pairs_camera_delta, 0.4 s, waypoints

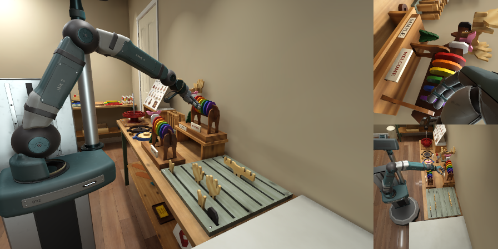R 61 -94 957, 74 66 15, 4 -26 96, 24, tips 15 27 125, 24 66 126, 7 67 125. Base. Camera 1254, 3 -96 -26

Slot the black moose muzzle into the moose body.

position x=+0 y=+0 z=+0 grip=+1 thumb thumb_x=+0 thumb_y=+0 thumb_z=+0 index index_x=+0 index_y=+0 index_z=+0 middle middle_x=+0 middle_y=+0 middle_z=+0 | base forward=-59 left=+7 turn_left=-14.4
